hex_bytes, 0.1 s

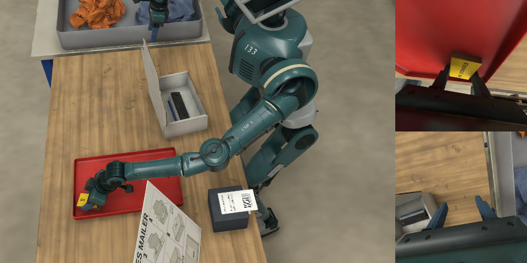R -180 1133 1462, -25 97 -5, -17 1 98, 65. L -359 1292 787, -57 82 6, -11 0 -99, 49. Base. Camera 2112, 0 77 64, 100 0 0

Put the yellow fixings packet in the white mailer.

80080080080080080069775F7F9709800800800A7F800800800
